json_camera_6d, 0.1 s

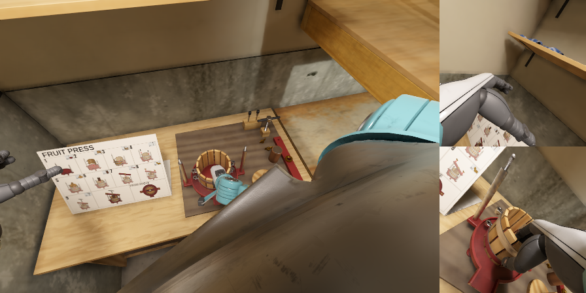R -10 147 760, -1 54 84, -19 -83 52, 22, tips 15 28 124, 21 66 125, 4 65 125. L -358 34 355, 24 -57 79, 97 21 -15, 96, tips 15 12 123, 21 -106 124, 4 -106 125. Base. Head -39 55. Camera 836, 0 -57 -82
{"right": {"position": [-0.010, 0.147, 0.760], "rotation": [-0.981, 0.158, -0.114, -0.195, -0.829, 0.525], "gripper": 0.022, "thumb": [0.015, 0.028, 0.124], "index": [0.021, 0.066, 0.125], "middle": [0.004, 0.065, 0.125]}, "left": {"position": [-0.358, 0.034, 0.355], "rotation": [0.076, -0.797, -0.599, 0.967, 0.206, -0.151], "gripper": 0.096, "thumb": [0.015, 0.012, 0.123], "index": [0.021, -0.106, 0.124], "middle": [0.004, -0.106, 0.125]}, "base": [0.000, 0.000, 0.000], "head": [-0.686, 0.961]}

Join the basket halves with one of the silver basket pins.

{"right": {"position": [-0.010, 0.146, 0.758], "rotation": [-0.981, 0.158, -0.114, -0.195, -0.829, 0.525], "gripper": 0.022, "thumb": [0.015, 0.028, 0.124], "index": [0.021, 0.066, 0.125], "middle": [0.005, 0.065, 0.125]}, "left": {"position": [-0.358, 0.034, 0.355], "rotation": [0.076, -0.797, -0.599, 0.967, 0.206, -0.151], "gripper": 0.096, "thumb": [0.015, 0.012, 0.123], "index": [0.021, -0.106, 0.124], "middle": [0.004, -0.106, 0.125]}, "base": [0.000, 0.000, 0.000], "head": [-0.685, 0.961]}
